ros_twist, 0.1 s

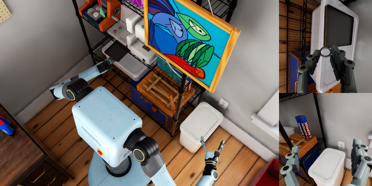R 459 -424 695, 85 52 -10, 51 -85 -12, 104. L 471 488 626, 61 34 -72, 75 4 66, 25. Camera -188 -503 2333, 31 34 -89, 68 -73 -4

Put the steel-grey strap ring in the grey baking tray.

right_twist: {linear: {x: 0.000, y: 0.000, z: 0.000}, angular: {x: 0.00, y: 0.00, z: 0.00}}
right_gripper: {position: 0.104}
left_twist: {linear: {x: 0.183, y: 0.094, z: -0.050}, angular: {x: 0.00, y: 0.10, z: 0.00}}
left_gripper: {position: 0.020}
